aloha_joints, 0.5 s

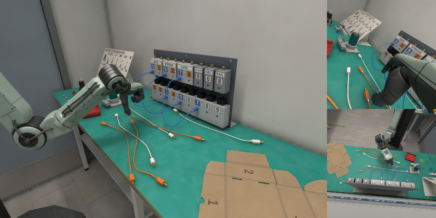R joints 1 14 112 45 -94 -41, 582 161 841, 9 25 -96, 52 81 26, 48, tips 20 11 147, 20 105 150, 8 52 89, -14 49 80. Torso joints 528. Base. Camera 547 -690 1194, 19 89 -41, 97 -23 -5
[0.018, 0.249, 1.955, 0.778, -1.635, -0.720, 0.42, 0.020, 0.011, 0.147, 0.020, 0.105, 0.150, 0.008, 0.052, 0.089, -0.014, 0.049, 0.080, 0.528, 0.000, 0.000, 0.000]

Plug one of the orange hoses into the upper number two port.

[-0.088, 0.167, 1.976, 0.691, -1.574, -0.329, 0.20, 0.022, 0.028, 0.129, 0.022, 0.084, 0.130, 0.008, 0.052, 0.089, -0.014, 0.049, 0.080, 0.528, 0.000, 0.000, 0.000]
